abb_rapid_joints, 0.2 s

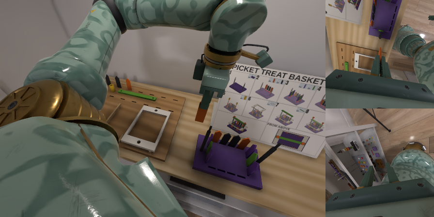R joints -2 45 -79 65 -100 -36 78, 147 -299 538, 54 37 -76, -69 -32 -65, 34. L joints 114 55 -89 127 -113 119 -22, 367 216 1104, -1 1 -100, -82 -58 0, 4. Torso joints 336. Base. Head 54 47. Camera 114 64 1372, 40 55 -73, 81 -59 0
T_ROB_R: MoveAbsJ [-2.1,45.3,-78.7,65.2,-99.7,-36.5,77.9], vmax, fine, tool0;
T_ROB_R: g_MoveTo 33.8;
T_ROB_L: MoveAbsJ [114.1,54.6,-89.4,126.8,-113.2,119.0,-21.7], vmax, fine, tool0;
T_ROB_L: g_MoveTo 3.8;
Set_torso [335.8];
Set_base [0.0,0.0,0.0];
Set_head [53.8,46.7];

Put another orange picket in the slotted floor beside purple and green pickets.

T_ROB_R: MoveAbsJ [-2.3,45.7,-78.5,66.0,-99.4,-36.3,77.3], vmax, fine, tool0;
T_ROB_L: MoveAbsJ [113.2,43.9,-88.8,123.3,-111.3,115.6,-12.9], vmax, fine, tool0;
T_ROB_L: g_MoveTo 0.0;
Set_torso [333.9];
Set_base [0.0,0.1,0.0];
